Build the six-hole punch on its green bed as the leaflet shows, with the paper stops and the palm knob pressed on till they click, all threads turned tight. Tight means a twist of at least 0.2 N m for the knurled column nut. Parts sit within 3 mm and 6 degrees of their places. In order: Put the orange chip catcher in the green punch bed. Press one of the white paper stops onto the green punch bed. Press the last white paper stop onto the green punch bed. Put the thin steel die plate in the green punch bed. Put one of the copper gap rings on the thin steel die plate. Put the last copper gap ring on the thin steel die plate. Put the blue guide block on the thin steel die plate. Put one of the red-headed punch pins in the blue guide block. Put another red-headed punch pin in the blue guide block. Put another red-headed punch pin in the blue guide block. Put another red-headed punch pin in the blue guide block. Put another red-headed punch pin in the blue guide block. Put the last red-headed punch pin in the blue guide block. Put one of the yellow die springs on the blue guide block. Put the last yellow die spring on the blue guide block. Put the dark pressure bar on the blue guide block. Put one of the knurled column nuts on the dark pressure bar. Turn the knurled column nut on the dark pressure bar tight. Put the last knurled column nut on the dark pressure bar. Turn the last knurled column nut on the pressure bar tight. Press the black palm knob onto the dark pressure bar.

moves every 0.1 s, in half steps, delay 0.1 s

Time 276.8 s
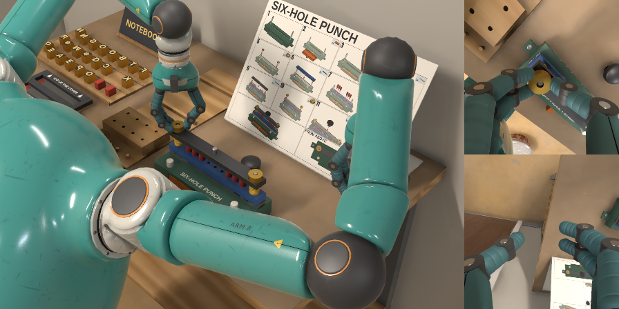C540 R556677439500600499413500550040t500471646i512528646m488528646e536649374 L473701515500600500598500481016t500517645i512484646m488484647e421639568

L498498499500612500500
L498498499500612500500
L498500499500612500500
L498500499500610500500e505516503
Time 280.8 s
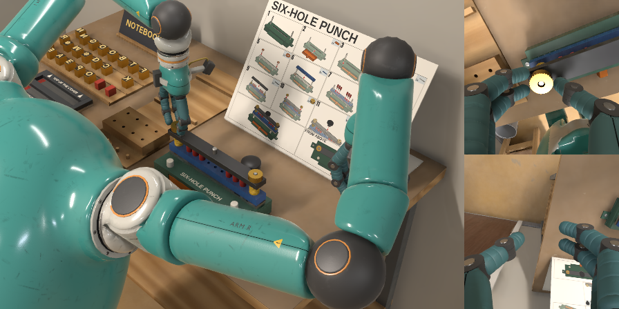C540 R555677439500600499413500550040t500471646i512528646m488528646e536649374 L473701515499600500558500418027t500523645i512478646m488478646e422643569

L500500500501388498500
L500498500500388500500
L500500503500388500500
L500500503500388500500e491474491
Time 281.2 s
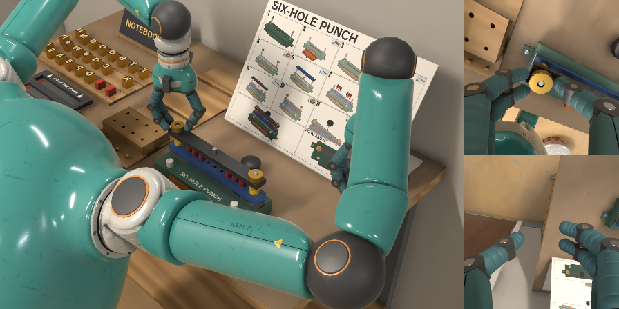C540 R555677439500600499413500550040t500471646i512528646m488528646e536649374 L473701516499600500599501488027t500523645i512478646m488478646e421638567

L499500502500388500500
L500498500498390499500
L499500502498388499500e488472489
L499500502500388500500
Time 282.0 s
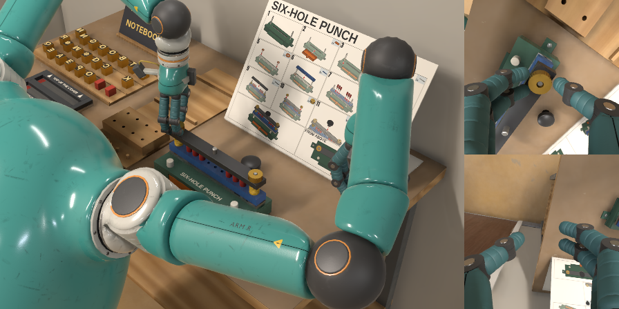C540 R555677439500600499413500550040t500471646i512528646m488528646e536649374 L473701516499600500514500599027t500523645i512478646m488478646e417628563

L498500499500392500500
L500500500500420500500
L500500500500450500500e495482489
L500500500500476500500
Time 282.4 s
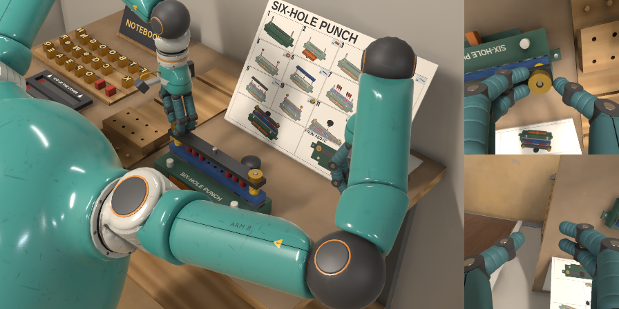C540 R555677439500600499413500550040t500471646i512528646m488528646e536649374 L473701516499600500440500580027t500523645i512478646m488478646e416622559

L500500500500492500500
hold
hold
L500498500500506500500t500495500i500504500m500504500
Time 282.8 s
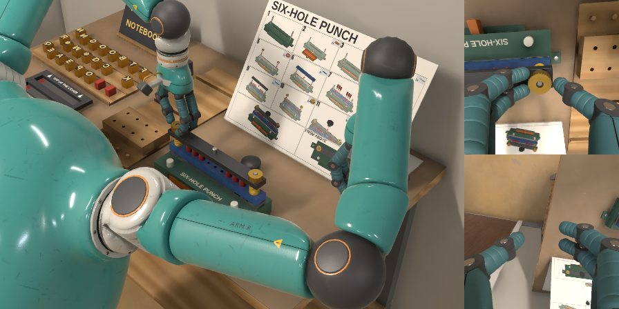C540 R555677439500600499413500550040t500471646i512528646m488528646e536649374 L473701516499600500435500576027t500523645i512478646m488478646e416621559

L500498500500514500500
L499500502500532500500i500504500m500504500
L499502502500550500500t500495500i500505500m500499500
L500502500500576500500t500501500i500501500m500499500
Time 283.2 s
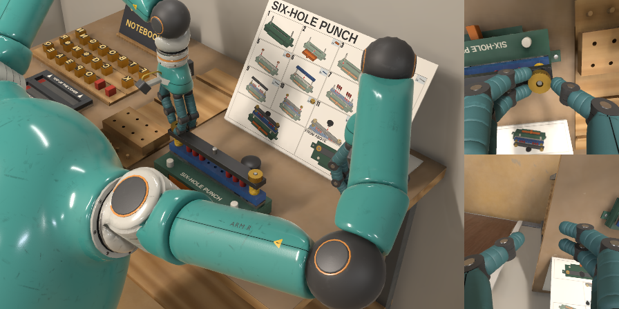C540 R555677439500600499413500550040t500471646i512528646m488528646e536649374 L473701516499600500448500586021t500519646i512481647m488481647e416623560

L502500501500600500500t500495498i500504499m500505499
L503500500500610500500t500490496i500507497m500509498e507526515
L503500500500612500500m500508498
L501500498500612500500i500507498m500507498
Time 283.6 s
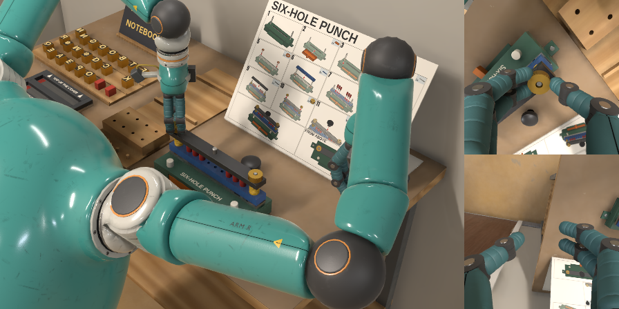C540 R555677439500600499413500550040t500471646i512528646m488528646e536649374 L473701516500600500508500600018t500517645i512482646m488482646e417627563

L501500498500612500500t500491497i500506498e509526511
L501500498500612500500
L501500498502612501500t500490496i500506498
L500500497500612500500e510522507
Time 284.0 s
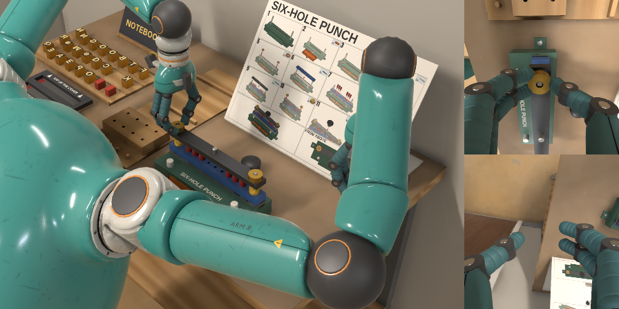C540 R556677439500600499413500550040t500471646i512528646m488528646e536649374 L473701516500600500579501561017t500517645i512483646m488483646e419633566

L500500497500610500500
L498500499500612500500t500488495i500508497m500508497
L498500499500612500500t500487495i500509497m500509497e507524507
L497500498500612500500m500510497
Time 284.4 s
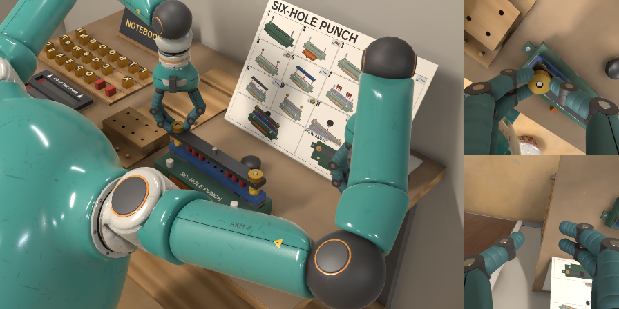C540 R556677439500600499413500550040t500471646i512528646m488528646e536649374 L474701516499600500596501473016t500517645i512484646m488483646e421640568

L497500498500610500500t500486494
L496500499500612500500e505522506
L496500499500614500500
L496500499500610500500
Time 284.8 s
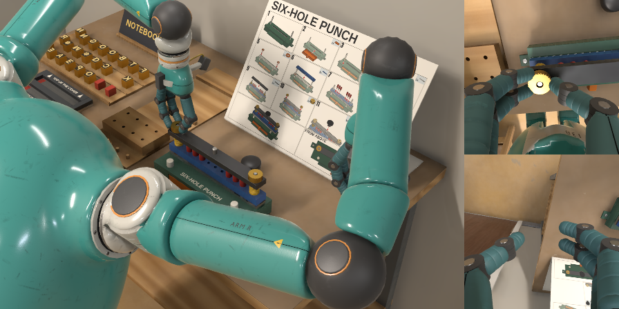C540 R556677439500600499413500550040t500471646i512528646m488528646e536649374 L473701515500600500554500416016t500517645i512484646m488483646e422644569

L497500500500612500500e505518503
L496500502500612500500
L496500502501612498500
L496500502500610500500
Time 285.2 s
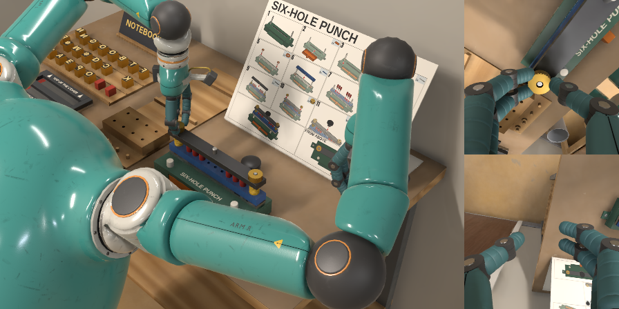C540 R556677439500600499413500550040t500471646i512528646m488528646e536649374 L473701515500600499465499406016t500517645i512484646m488483646e424650571

L498500503502612501500e505518503
L498500503502612501500
L498500503500612500500
L499500504500610500500
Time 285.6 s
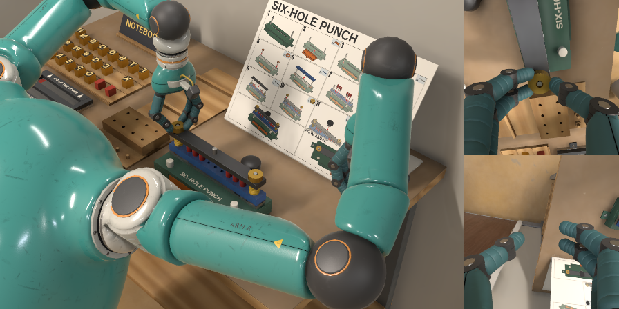C540 R555677439500600499413500550040t500471646i512528646m488528646e536649374 L472701515499600500407499463016t500516645i512484646m488483646e425655571

L499500504500610500500t500489496i500507498m500508497e506520502
L500500503500610500500t500488495i500508497m500509496
L500500503500606500500t500487495i500509497m500510496
L500500503500582500500t500489496i500508497m500508497
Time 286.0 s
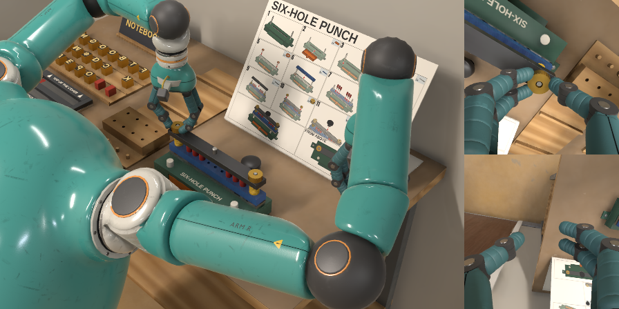C540 R555677439500600499413500550040t500471646i512528646m488528646e536649374 L472701516499600500406500533016t500516645i512483646m488483646e426659572

L502500501500552500500t500492497i500506498m500507498
L502500501502524501500
hold
L500500500
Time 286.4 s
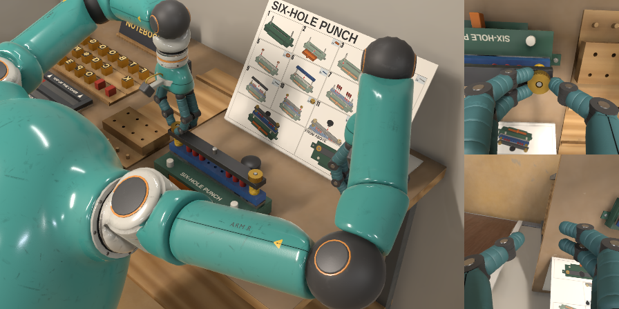C540 R555677439500600499413500550040t500471646i512528646m488528646e536649374 L472701516499600500428499569016t500516645i512483646m488482646e427662572

hold
Lt500493497i500505498m500506498
L500500500498496499500t500498499i500502499m500502499e493492503
L501500498498490499500t500501500i500499500m500499500
L500500500500472500500t500502500i500498500m500498500
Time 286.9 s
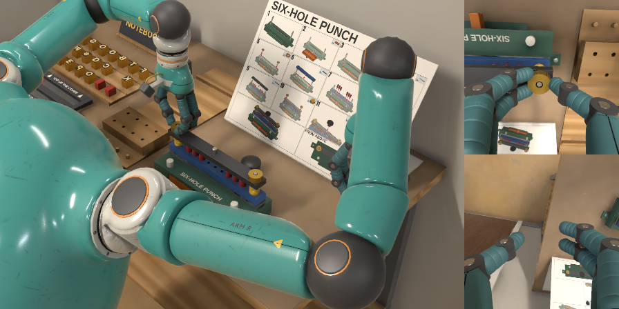C540 R555677439500600499413500550040t500471646i512528646m488528646e536649374 L473701516499600500427500569017t500517645i512483646m488482646e427661572

L500500500500450500500t500503500i500496500m500497500
L500500500500422500500m500497500
L501500498500402500500t500502500m500498500
L500500497500390500500e495476497
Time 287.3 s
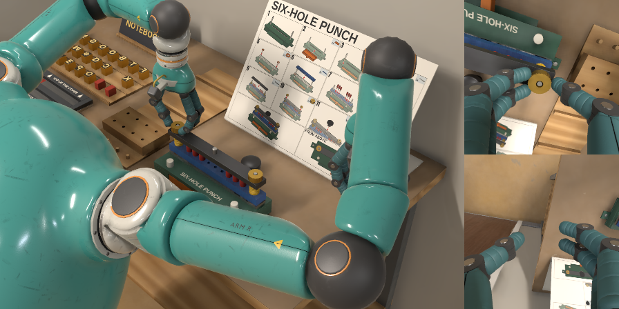C540 R555677439500600499413500550040t500471646i512528646m488528646e536649374 L473701516500600500408500539024t500520645i512480646m488479646e426659572

L500500497500388500500t500501500
L500500500500388500500t500501500
L500500500500388500500t500502500e493472495
L501500498500388500500
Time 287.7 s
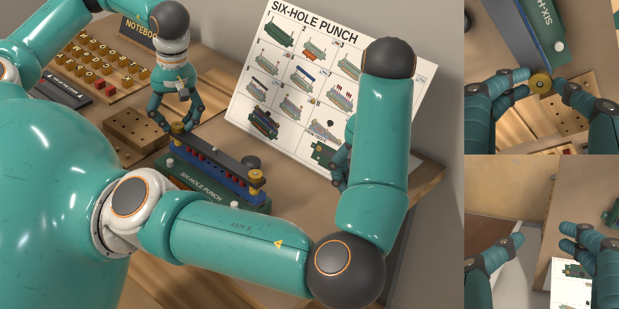C540 R555677439500600499413500550040t500471646i512528646m488528646e536649374 L473701515500600500409500459026t500521645i512479646m488478646e425655571

L501498498500390500500i500499500
L500500500500388500500
L503500500500388500500e493474495
L502500501500388500500
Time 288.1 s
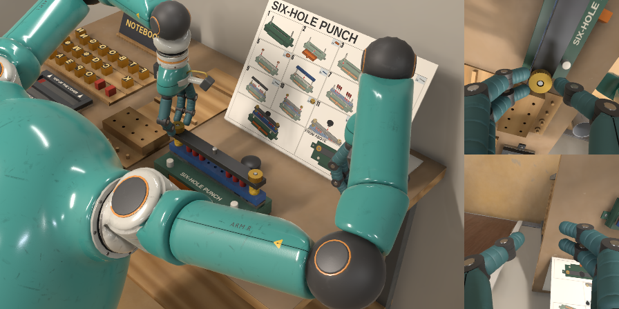C540 R555677439500600499413500550040t500471646i512528646m488528646e536649374 L473702515499600500479500402028t500523645i512478646m488478646e423648570

L502498501501388498500
L500500500500388500500e492474494
L500500500498388499500
L502500501500388500500
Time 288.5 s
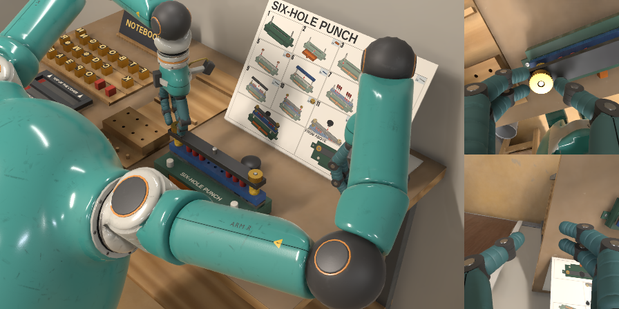C540 R555677439500600499413500550040t500471646i512528646m488528646e536649374 L473701515499600500558501419028t500523645i512478646m488478646e422642569

L502500501500388500500
L502500501500388500500e491472491
L499500502500388500500
L499500502500388500500
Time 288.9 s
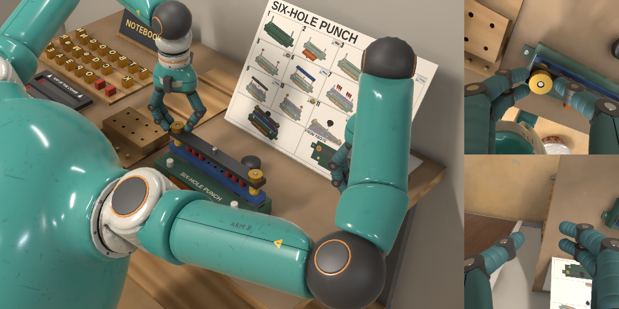C540 R556677439500600499413500550040t500471646i512528646m488528646e536649374 L473701516499600500599501487028t500523645i512478646m488478646e420637567

L499500502500386500500
L502500501500388500500e493472490
L500500500500390500500
L499500502500388500500
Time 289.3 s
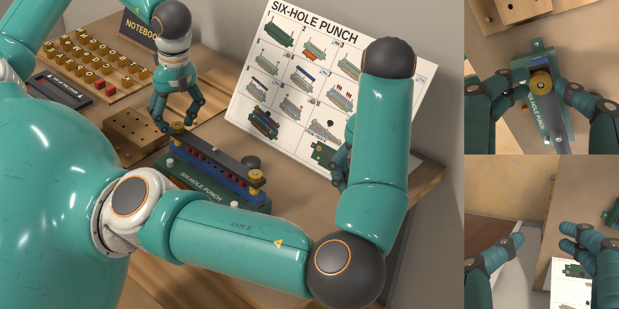C540 R555677439500600499413500550040t500471646i512528646m488528646e536648374 L473701516499600500576501565028t500523645i512478646m488478646e419632565

L497500500500388500500e490472486
L498498499500388500500
L498498499500390500500
L500500500500388500500
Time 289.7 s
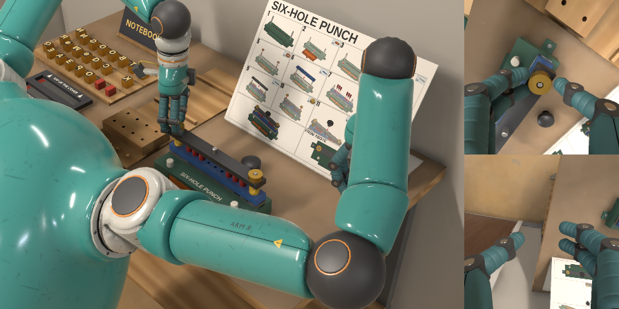C540 R555677439500600499413500550040t500471646i512528646m488528646e536649374 L473701516499600500503500600028t500523645i512478646m488478646e417626562

L497502500500394500500e493472483
L500500500500418500500
L500498500500448500500e495478487
L500500500500476500500
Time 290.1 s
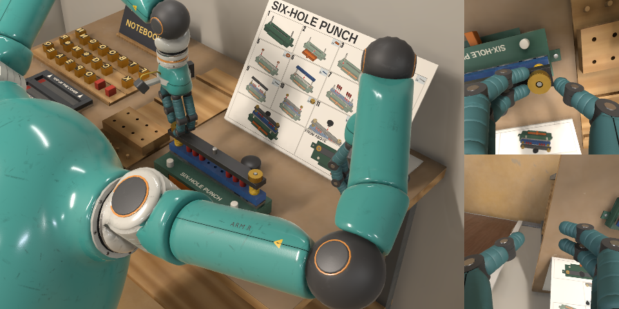C540 R555677439500600499413500550040t500471646i512528646m488528646e536649374 L473701516499600500443500582028t500523645i512478646m488478646e416622560

hold
hold
hold
L500500500500506500500t500497500i500503500m500504500
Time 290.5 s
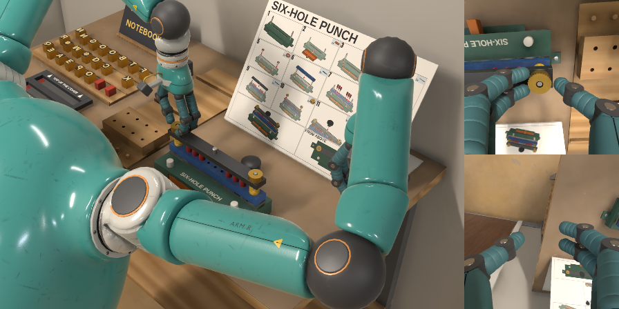C540 R555677439500600499413500550040t500471646i512528646m488528646e536649374 L473701516499600500435500576028t500523645i512478646m488478646e416621559

L500500500500514500500t500496500i500504500m500505500
L500500500500532500500t500496500
L500500500500552500500t500496500i500504500m500499500
L500500500500576500500t500496501i500504501m500499500
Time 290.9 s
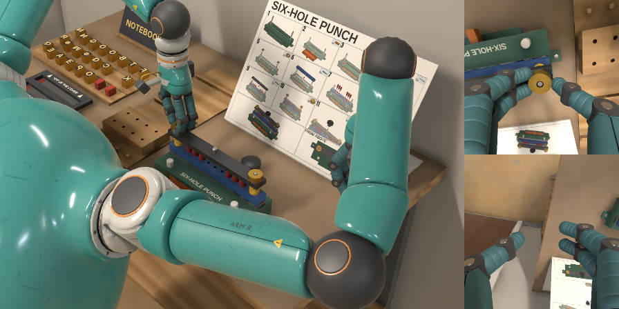C540 R556677439500600499413500550040t500471646i512528646m488528646e536649374 L473701516499600500449500586021t500520645i512481646m488481647e416622559

L502500501500598500500t500501500i500504500
L502500501500608500500t500497499i500502499m500504499e505524513
L503500500500612500500t500491496i500506497m500508498
L503500500500612500500t500486494i500509496m500512496
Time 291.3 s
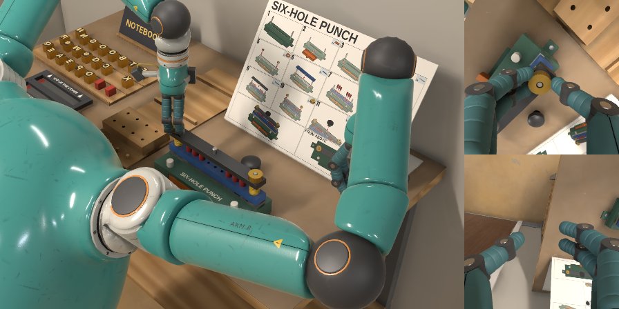C540 R555677439500600499413500550040t500471646i512528646m488528646e536649374 L473701516499600500518500598020t500519645i512483647m488481647e417627563

L503500500500612500500t500488495i500508497m500510497
L501500498500612500500t500490496i500506498m500509497e507522510
L501500498500612500500t500491497
L501500498500610500500
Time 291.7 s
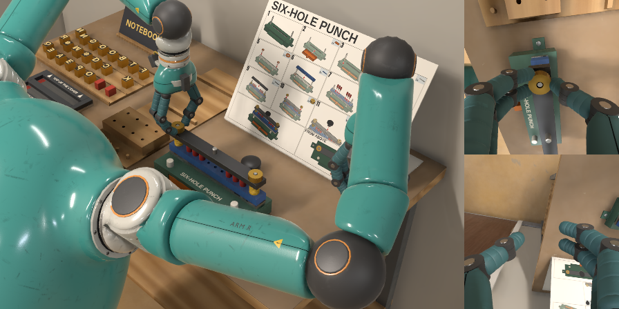C540 R556677439500600499413500550040t500471646i512528646m488528646e536649374 L473702516499600500585501553017t500517645i512484646m488482646e419633566

L500500497500610500500
L500500497500612500500e508520506
L500500497500612500500
L500500497500614500500
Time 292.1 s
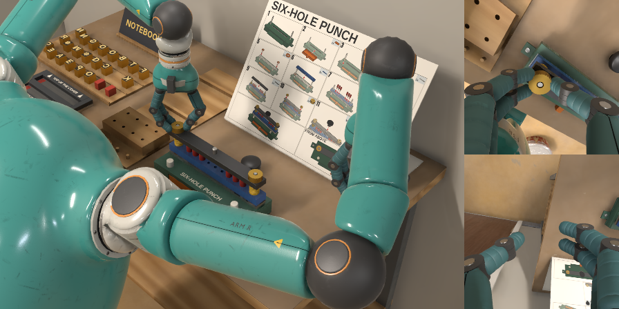C540 R556677439500600499413500550040t500471646i512528646m488528646e536649374 L473702516499600500593501464017t500518645i512484646m488482646e421639568

L498500499500612500500e507524507
L497500498500612500500t500489496i500507498m500510497
L497500498500612500500t500490496i500506498m500509497
L497500498500614500500t500489496e503518507
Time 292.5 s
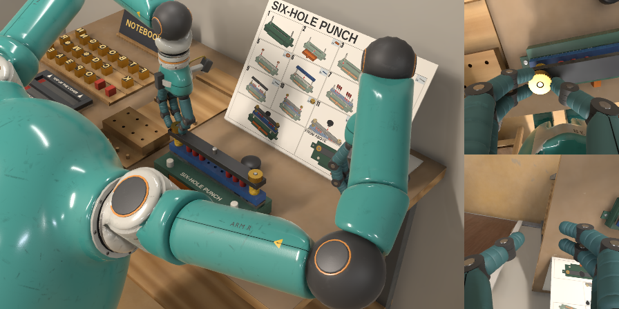C540 R556677439500600499413500550040t500471646i512528646m488528646e536649374 L473702515499600500536500407017t500518645i512484646m488482646e423645570

L496500499500612500500t500488496i500507498m500510497
L496500499500612500500t500486495i500509497m500511496
L497500500500612500500t500486494m500512496
L496500502500610500500e505522503
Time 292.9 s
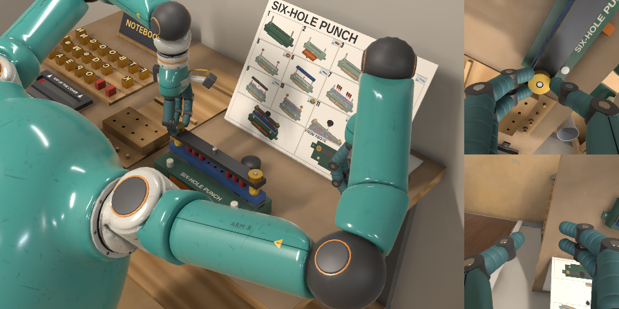C540 R556677439500600499413500550040t500471646i512528646m488528646e536649374 L473702515499600500455500410017t500517645i512484646m488482646e424650571

L496500502500612500500t500489495i500508497m500511496
L498500503500614500500t500490496i500507498m500510497
L498498503500612500500t500489495i500508497m500511496e502518504
L498498503500612500500t500487495i500509497m500512496
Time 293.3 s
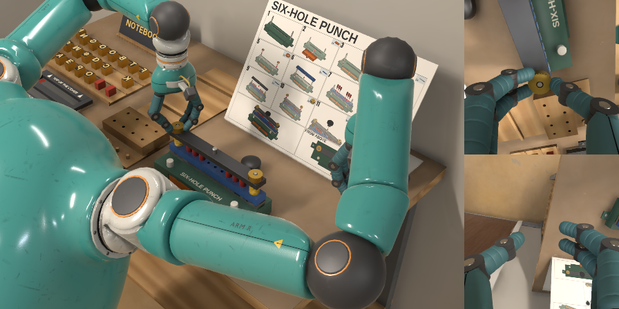C540 R556677439500600499413500550040t500471646i512528646m488528646e536649374 L473702515500600500407499462017t500517645i512484646m488482646e425654571

L498500503500612500500
L500500503502612501500
L500498503502606501500e507516500
L500498503500582500500
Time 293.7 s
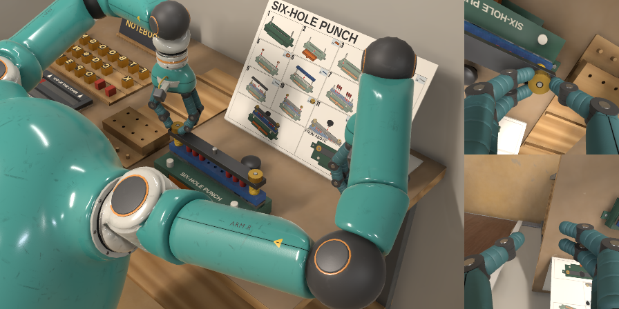C540 R556677439500600499413500550040t500471646i512528646m488528646e536649374 L472702516499600500414499551017t500517645i512484646m488482647e426659572

L500498503500552500500t500491497i500506498m500509497
L500498500500524500500t500490496i500507497m500511496
Lt500488495i500508497m500512496
L500500500500502500500t500489496i500507498m500511497
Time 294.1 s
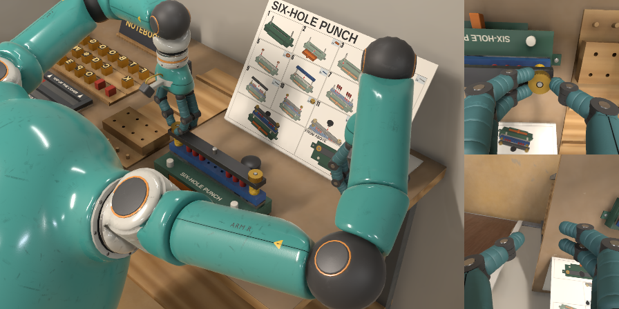C540 R555677439500600499413500550040t500471646i512528646m488528646e536649374 L473702516499600500428500569017t500517645i512484646m488482647e427661572

Lt500491497i500506499m500509497
hold
L499498502500498500500t500493498i500504499m500507498
L500500500500496500500t500497499i500502499m500503499
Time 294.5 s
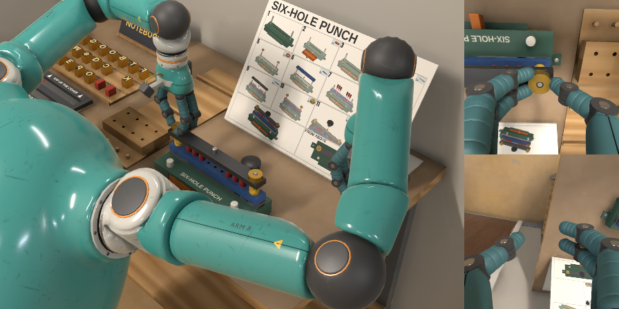C540 R555677439500600499413500550040t500471646i512528646m488528646e536649374 L473702516499600500429500570017t500517645i512484647m488482647e427661572

L500500500501490498500t500501500i500499500m500499500
L500500500500472500500t500502500i500498500m500498500
L500500500500450500500t500503500i500496500m500497500
L500500500500420500500t500503500m500497500e496476499
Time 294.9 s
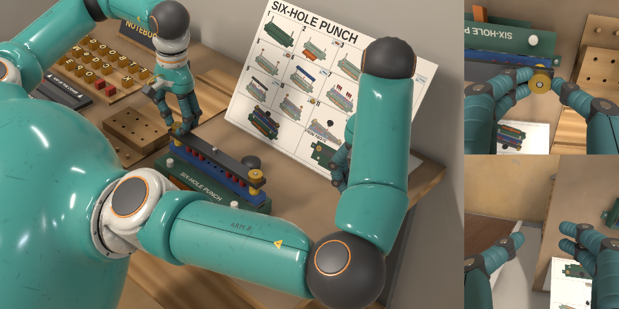C540 R555677439500600499413500550040t500471646i512528646m488528646e536649374 L473702516499600500419500558021t500519646i512482647m488480647e427660572

L501500498500398500500m500498500
L501500498500388500500
L500500497500386500500i500499500
L500500500500384500500t500501500i500499500e491474499
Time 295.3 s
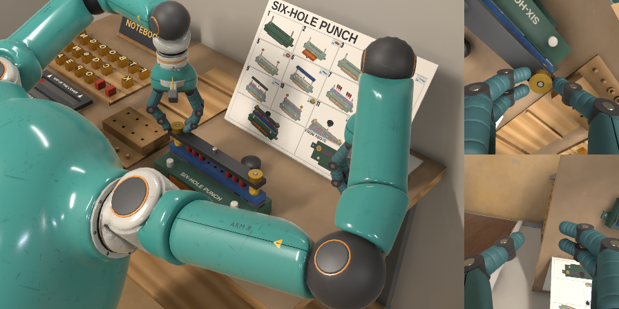C540 R555677439500600499413500550040t500471646i512528646m488528646e536649374 L473702515499600500401500487026t500522646i512480647m488478647e426656571

L500500500500384500500i500499500
L500498500500386500500t500501500
L501500498498384499500e492478497
L501500498498384499500
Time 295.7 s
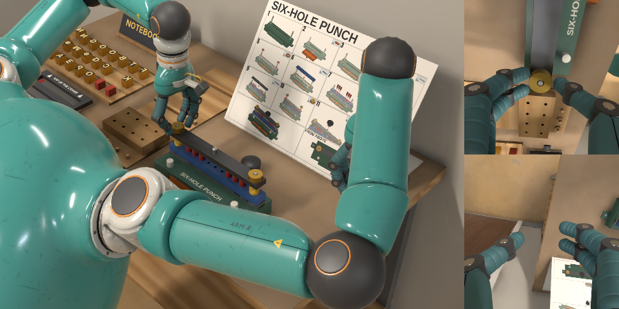C540 R555677439500600499413500550040t500471646i512528646m488528646e536649374 L473702515499600500454500411027t500523646i512479647m488478647e424650571

L501500498500384500500
L502500501500386500500e492472494
L502500501500384500500
L502498501500384500500
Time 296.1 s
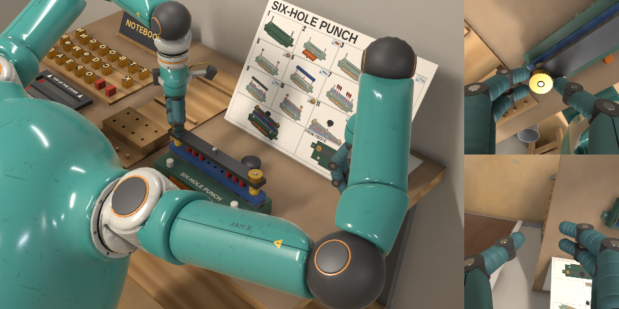C540 R556677439500600499413500550040t500471646i512528646m488528646e536649374 L473702515499600500527500404028t500523646i512479647m488478647e423646570

L502500501500386500500e493474493
L502500501500386500500
L500500500500384500500
L499500502500386500500
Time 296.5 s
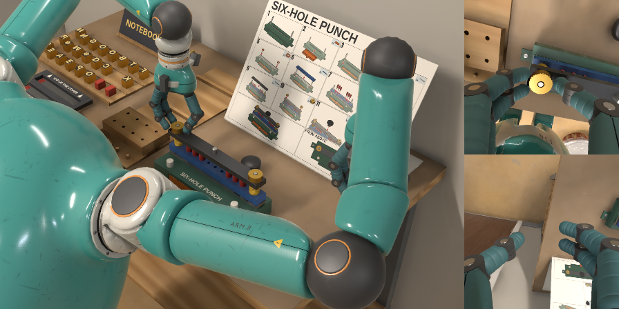C540 R555677439500600499413500550040t500471646i512528646m488528646e536649374 L473702515499600500594501467028t500523646i512479647m488478647e421639568

L499500502500384500500e490470490
L499498502500384500500
L500498500500386500500
L500500500500384500500
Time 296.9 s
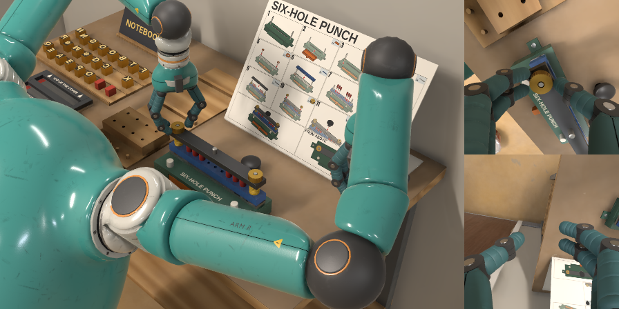C540 R555677439500600499413500550040t500471646i512528646m488528646e536649374 L473701516499600500587501549028t500523646i512479647m488478647e419634566

L499500502500384500500e492472487
L499500502500386500500
L499500502500390500500
L500500500500416500500e494478488
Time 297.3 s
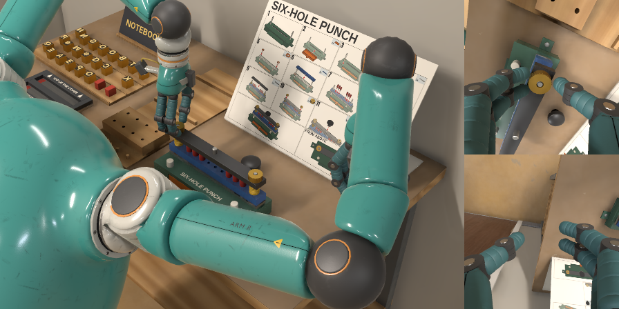C540 R555677439500600499413500550040t500471646i512528646m488528646e536649374 L473701516499600500530501595028t500523646i512479647m488478647e418629564

L500500500500448500500
L498500499500476500500
L500500500500492500500
L500500500
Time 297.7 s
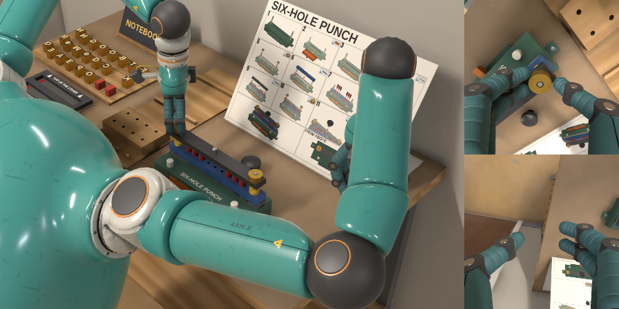C540 R555677439500600499413500550040t500471646i512528646m488528646e536649374 L473701516499600500497500600028t500523646i512479647m488478647e417626562

hold
Lt500496500i500504500m500505500
L500500500500506500500t500495500i500505500m500506500
L500500500500514500500t500495500i500505500m500506500
L502500501500532500500t500495500i500505500m500502499
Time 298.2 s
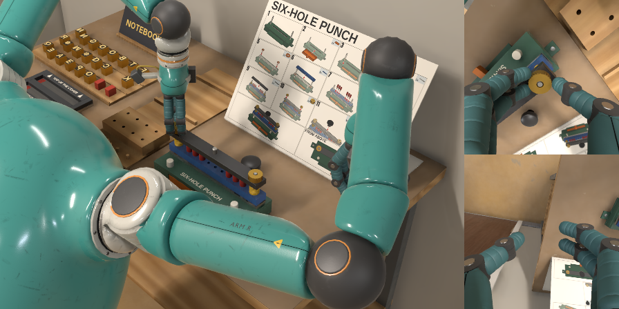C540 R555677439500600499413500550040t500471646i512528646m488528646e536649374 L473701516499600500499500600021t500519646i512482647m488481647e417627562

L502500501500552500500t500500499i500505500m500501499
L502502501500580500500t500494498i500504499m500506498
L503500500500602500500t500484493i500512495m500515495e506522512
L503500500500612500500t500478490i500516493m500519493
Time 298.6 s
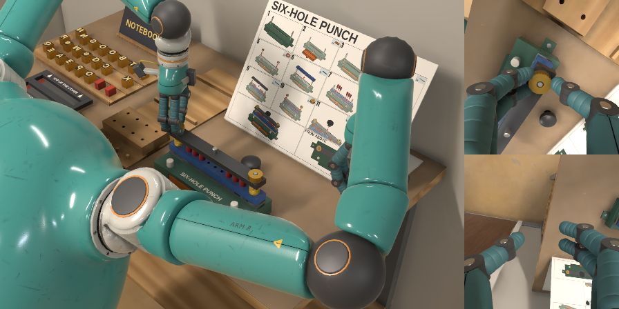C540 R555677439500600499413500550040t500471646i512528646m488528646e536649374 L473701516499600500536501593019t500519646i512483647m488481647e418630564

L501500498500616500500
L501500498500616500500e507524510
L501500498500618500500t500480491
L500498497500618500500
